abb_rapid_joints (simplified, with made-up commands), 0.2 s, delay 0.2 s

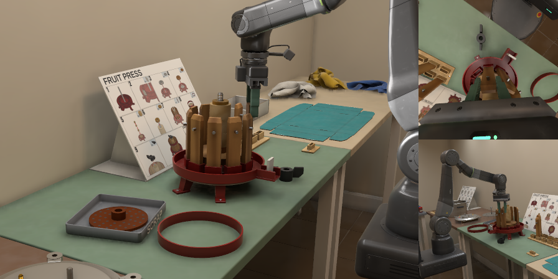R joints 0 23 88 0 70 -35, 500 -64 199, 0 0 -100, -58 82 0, 33. Torso joints 378. Base. Camera -51 1274 542, 43 -86 -28, -89 -45 2
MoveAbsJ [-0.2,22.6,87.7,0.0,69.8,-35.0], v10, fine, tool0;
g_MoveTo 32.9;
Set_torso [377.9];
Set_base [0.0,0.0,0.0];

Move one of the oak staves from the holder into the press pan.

MoveAbsJ [-0.2,23.2,88.5,0.1,68.3,-35.0], v30, fine, tool0;
g_MoveTo 0.0;
